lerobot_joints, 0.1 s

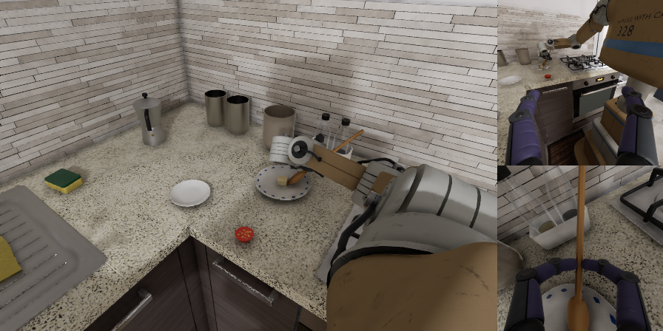R joints 11 57 -2 71 -19 -85 -140, 298 -793 60, -15 -80 -58, -87 38 -30, 5, tips 0 -12 129, 0 9 130. L joints 64 30 -58 70 -84 54 108, 342 75 211, -45 -88 -13, -89 44 7, 126, tips 0 75 146, 0 -74 147. Torso joints 579. Camera 68 -74 566, 47 -67 -58, -82 -58 0
{"right_j1.pos": 10.7, "right_j2.pos": 57.1, "right_j3.pos": -2.0, "right_j4.pos": 70.9, "right_j5.pos": -18.8, "right_j6.pos": -85.0, "right_j7.pos": -140.2, "right_grip.pos": 4, "right_thumb_x.pos": 0.0, "right_thumb_y.pos": -12.2, "right_thumb_z.pos": 129.1, "right_index_x.pos": 0.0, "right_index_y.pos": 9.2, "right_index_z.pos": 130.0, "left_j1.pos": 64.0, "left_j2.pos": 29.8, "left_j3.pos": -57.6, "left_j4.pos": 70.2, "left_j5.pos": -83.8, "left_j6.pos": 53.6, "left_j7.pos": 107.7, "left_grip.pos": 100, "left_thumb_x.pos": 0.0, "left_thumb_y.pos": 74.5, "left_thumb_z.pos": 146.0, "left_index_x.pos": 0.0, "left_index_y.pos": -74.1, "left_index_z.pos": 146.5, "t1.pos": 579.5}

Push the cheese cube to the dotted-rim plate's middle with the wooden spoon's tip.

{"right_j1.pos": 10.6, "right_j2.pos": 57.1, "right_j3.pos": -1.9, "right_j4.pos": 70.9, "right_j5.pos": -18.9, "right_j6.pos": -84.9, "right_j7.pos": -140.3, "right_grip.pos": 0, "right_thumb_x.pos": 0.0, "right_thumb_y.pos": -4.8, "right_thumb_z.pos": 125.1, "right_index_x.pos": 0.0, "right_index_y.pos": -2.7, "right_index_z.pos": 123.4, "left_j1.pos": 64.0, "left_j2.pos": 29.8, "left_j3.pos": -57.6, "left_j4.pos": 70.2, "left_j5.pos": -83.8, "left_j6.pos": 53.6, "left_j7.pos": 107.7, "left_grip.pos": 100, "left_thumb_x.pos": 0.0, "left_thumb_y.pos": 74.5, "left_thumb_z.pos": 146.0, "left_index_x.pos": 0.0, "left_index_y.pos": -74.1, "left_index_z.pos": 146.5, "t1.pos": 579.5}
